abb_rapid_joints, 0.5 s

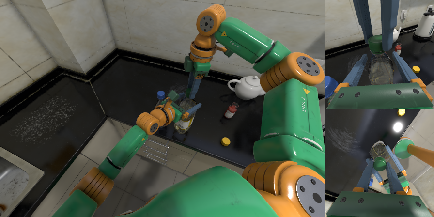R joints 103 54 -85 85 -83 105 141, 392 -259 1074, 1 3 -100, -95 32 0, 35. L joints 40 -15 -59 70 -140 31 -12, 396 -269 1015, 34 -89 -31, -93 -36 0, 73. Torso joints 853. Camera 123 -31 1414, 56 -24 -80, -39 -92 0
T_ROB_R: MoveAbsJ [103.1,54.4,-85.2,85.3,-82.6,104.7,141.0], vmax, fine, tool0;
T_ROB_R: g_MoveTo 35.3;
T_ROB_L: MoveAbsJ [40.4,-14.6,-58.9,70.3,-140.3,31.1,-12.1], vmax, fine, tool0;
T_ROB_L: g_MoveTo 72.7;
Set_torso [853.0];

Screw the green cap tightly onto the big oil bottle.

T_ROB_R: MoveAbsJ [103.4,54.3,-85.1,85.5,-82.4,105.0,141.3], vmax, fine, tool0;
T_ROB_R: g_MoveTo 25.9;
T_ROB_L: MoveAbsJ [38.5,-11.6,-58.1,77.2,-142.4,34.5,-9.9], vmax, fine, tool0;
T_ROB_L: g_MoveTo 80.0;
